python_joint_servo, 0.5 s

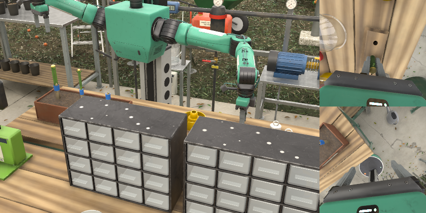R joints 129 51 -100 103 -61 105 -111, 507 -273 358, -1 0 -100, -26 -96 1, 110. L joints 128 94 -126 69 87 -91 -106, 404 821 84, 0 0 -100, -99 -14 0, 16. Torso joints 602. Base. Camera 1763 1314 909, -73 -50 -47, -55 83 -2
right.servo_j([2.254, 0.895, -1.750, 1.802, -1.069, 1.826, -1.943])
right.gripper.move(0.110)
left.servo_j([2.236, 1.633, -2.197, 1.203, 1.518, -1.588, -1.850])
left.gripper.move(0.016)
torso.move(0.602)
base.move(0.000, 0.000, 0.000)

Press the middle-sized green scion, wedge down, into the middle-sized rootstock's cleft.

left.servo_j([2.273, 1.613, -2.060, 1.210, 1.468, -1.758, -1.855])
left.gripper.move(0.013)
